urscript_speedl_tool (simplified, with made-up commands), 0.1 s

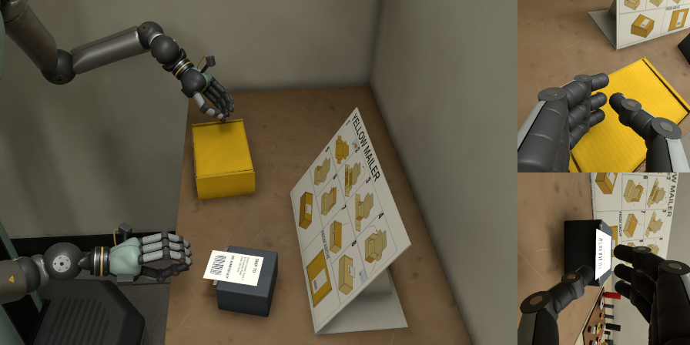R -177 842 688, 95 23 19, 23 -97 5, 22, tips 0 -21 145, 23 20 146, 0 19 147, -23 19 147. L -110 794 1158, 67 56 -48, -48 -16 -86, 2, tips 0 15 145, 23 -4 147, 0 -4 147, -23 -4 146. Base. Camera 942, -1 66 75, 100 2 0

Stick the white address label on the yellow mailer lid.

right: speedl(in_tool([-0.012, -0.055, 0.072, -0.26, -0.01, -0.04]), a=5)
right: rq_move(210)
right: set_thumb([0.000, 0.000, 0.000])
right: set_index([0.000, 0.000, 0.000])
right: set_middle([0.000, 0.000, 0.000])
right: set_ring([0.000, 0.000, 0.000])
left: speedl(in_tool([0.000, 0.000, 0.000, 0.00, 0.00, 0.00]), a=5)
left: rq_move(255)
left: set_thumb([0.000, -0.014, 0.000])
left: set_index([0.000, 0.000, 0.000])
left: set_middle([0.000, 0.000, 0.000])
left: set_ring([0.000, 0.000, 0.000])
set_base([0.000, 0.000, 0.00])
